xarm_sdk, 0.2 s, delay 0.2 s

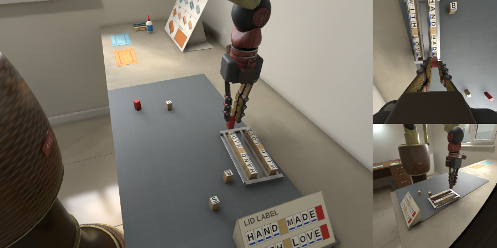R 672 83 108, -4 0 -100, -100 -2 4, 17. Camera 443 -407 522, 14 75 -65, 98 -20 -2
arm.set_servo_cartesian([671.6, 82.6, 107.8, 178.0, -0.1, -88.9])
arm.set_gripper_position(109)

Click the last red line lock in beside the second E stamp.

arm.set_servo_cartesian([672.6, 81.0, 85.5, 177.9, -0.1, -88.9])
arm.set_gripper_position(55)
